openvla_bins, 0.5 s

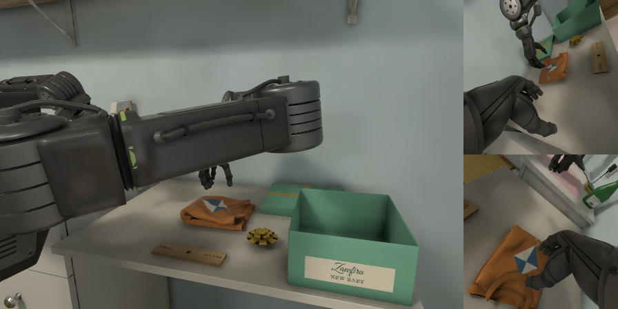R -36 75 740, 23 97 11, -86 15 49, 55, tips 12 6 105, 18 73 105, 3 73 105, -11 74 102, -23 75 92. L -280 24 699, 2 97 23, -92 11 -37, 59, tips 12 -3 105, 18 -75 106, 3 -75 105, -11 -76 103, -23 -77 91. Base. Camera 326, -2 -97 -22

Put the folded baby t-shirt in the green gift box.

102 133 134 132 109 135 142 129 135 128 128 124 128 129 125 128 128 124 128 128 125 128 128 128 128 128 128 128 188 128 128 128 128 128 128 128 128 128 128 128 128 128 128 128 128 128 128
